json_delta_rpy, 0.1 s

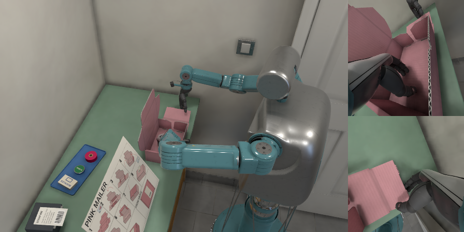R 557 -221 855, -40 54 -74, 44 -60 -67, 45, tips 15 17 124, 21 76 125, 4 77 125. L 526 80 838, 0 0 -100, -77 64 0, 46, tips 15 -16 124, 22 -78 126, 4 -77 125. Base. Camera 19 1036 2085, 32 -66 -68, -90 -44 1

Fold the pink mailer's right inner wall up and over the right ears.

{"right": {"position": {"x": -0.5, "y": 3.0, "z": 0.6}, "grip": 0.47}, "left": {"grip": 0.32, "index": {"index_x": 0.1, "index_y": -0.1, "index_z": -1.0}}}
